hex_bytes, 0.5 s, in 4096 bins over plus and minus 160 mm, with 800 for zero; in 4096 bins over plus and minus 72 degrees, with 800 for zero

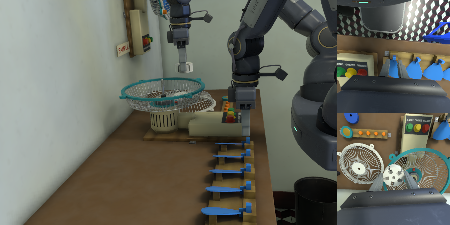R 33 207 1100, 0 100 0, -8 0 -100, 56. L 179 340 845, 0 100 0, -21 0 -98, 22. Base. Camera 407, -2 31 95, 100 8 0

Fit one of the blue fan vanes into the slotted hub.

51ABB678D80B8098B588D800805801800800800CDD800800800
